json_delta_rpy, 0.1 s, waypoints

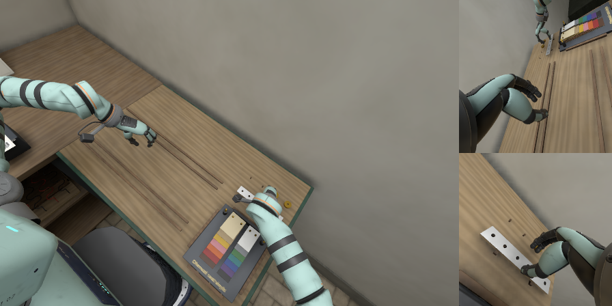R 544 -207 909, 0 0 -100, 100 0 0, 37, tips 12 14 105, 20 64 105, 5 64 105. L 402 199 1021, 0 0 -100, -71 71 0, 25, tips 13 -21 104, 20 -58 105, 5 -58 105. Base. Camera 242 -193 1599, 47 24 -85, 61 -79 11

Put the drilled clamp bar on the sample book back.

{"right": {"position": {"x": 0.0, "y": -0.4, "z": -0.2}, "rotation": {"roll": 0.0, "pitch": -0.2, "yaw": 0.0}, "thumb": {"thumb_x": 0.1, "thumb_y": -0.2, "thumb_z": 0.0}, "index": {"index_x": 0.0, "index_y": 0.1, "index_z": 0.0}, "middle": {"middle_x": 0.0, "middle_y": 0.1, "middle_z": 0.0}}, "left": {"position": {"x": 0.1, "y": 0.2, "z": 0.0}, "rotation": {"roll": 0.1, "pitch": 0.0, "yaw": 0.7}, "thumb": {"thumb_x": -0.1, "thumb_y": -0.1, "thumb_z": 0.0}, "index": {"index_x": 0.9, "index_y": -0.3, "index_z": 0.0}, "middle": {"middle_x": 0.0, "middle_y": -0.1, "middle_z": 0.0}}, "base": {"forward": 0.1, "left": -0.2, "turn_left": 0.0}}
